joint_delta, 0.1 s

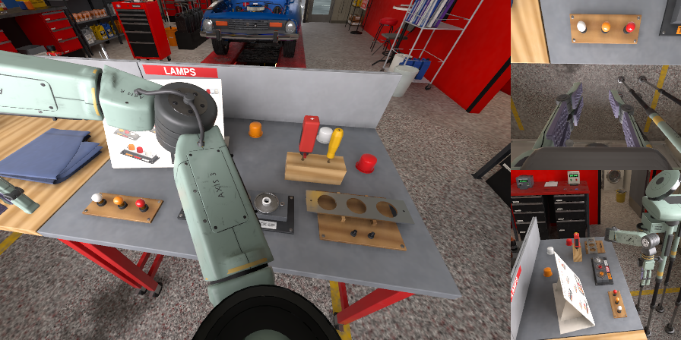R joints -25 111 -72 86 -70 108 -63, 389 486 211, 0 1 -100, 0 -100 -1, 45. Torso joints 599. Base. Head 8 45. Camera 237 11 511, 70 9 -71, 13 -99 0

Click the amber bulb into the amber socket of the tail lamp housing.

R545469483516472485461501 B500500500 E500500
